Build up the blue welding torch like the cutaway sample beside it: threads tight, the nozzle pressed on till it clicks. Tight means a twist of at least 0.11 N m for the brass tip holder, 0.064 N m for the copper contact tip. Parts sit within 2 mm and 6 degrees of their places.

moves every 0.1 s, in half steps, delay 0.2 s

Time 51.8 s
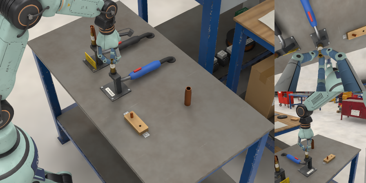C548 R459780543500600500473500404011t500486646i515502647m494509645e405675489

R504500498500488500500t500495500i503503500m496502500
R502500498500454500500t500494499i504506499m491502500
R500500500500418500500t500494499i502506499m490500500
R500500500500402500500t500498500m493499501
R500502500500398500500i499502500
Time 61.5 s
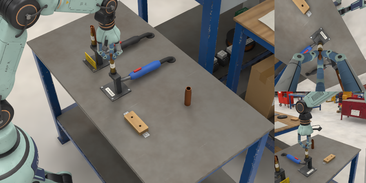C548 R460775543500600500424500565007t500488646i510506646m491505646e404674488

R500500498500610502500
R500502498500608502500
R500500500500610500500
R500500500500610500500
R500502498502610500500
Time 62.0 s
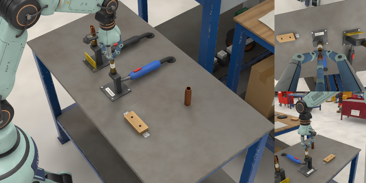C548 R460775543500600500518500598007t500488646i510506646m491506646e404674488

R500502498502610500500
R500500500500608502500
R500500500500610502500
R500502500502610500500m511491492
R500500500502608500500
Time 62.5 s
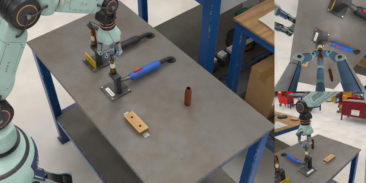C548 R460775543500600500590500544007t500488646i510506646m491506646e404674488

R498500500500610500500
R498502500500608500500
R498500500500610500500
R500500500502610500500
R500502500502608500500
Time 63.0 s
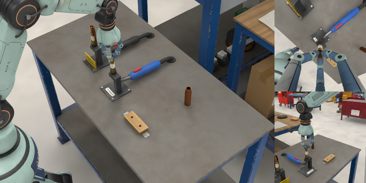C548 R460775543500600500578500437007t500488646i510506646m491505646e404674488

R500500500500610502500
R500500502500608502500
R500502502500608500500
R500502502500602500500t500508496i491494495m509493495
R500500500500564500500t500503499i497498499m503498499
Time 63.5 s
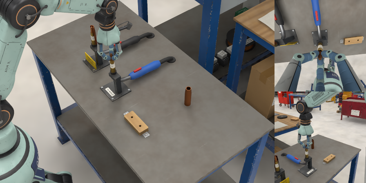C548 R460775543500600500485500401007t500488646i510506646m491505646e404674488

R500500500500524500500t500499500i501500500m499500500
R500500500500506500500t500497500i503501500m497501500
Rt500495499i504502499m496502499
Rt500495500i505503500m494503500
Rt500497500m496503500
